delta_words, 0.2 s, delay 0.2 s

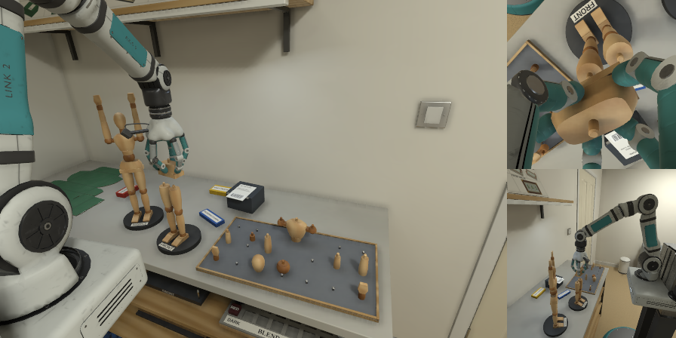R -264 314 750, 1 100 0, 48 0 88, 32, tips 0 -24 146, 39 -14 146, 14 21 146, -13 19 146, -36 -12 146. Camera 600, -2 41 91, 100 4 0

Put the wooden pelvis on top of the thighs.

R left 22 away 8 cw 1 close 15t500513493i484509495m502484494r504483492l514504496
